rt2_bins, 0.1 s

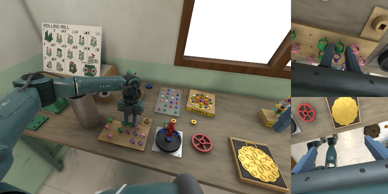R 377 -299 286, 0 0 -100, 0 -100 0, 110. L 453 195 45, -28 -1 -96, 2 -100 0, 26. Base. Head 16 41. Camera 110 23 545, 72 20 -66, 27 -96 0

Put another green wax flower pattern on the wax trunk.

0 128 128 128 128 128 128 0 128 128 126 128 128 128 195 128 128 128 128 128
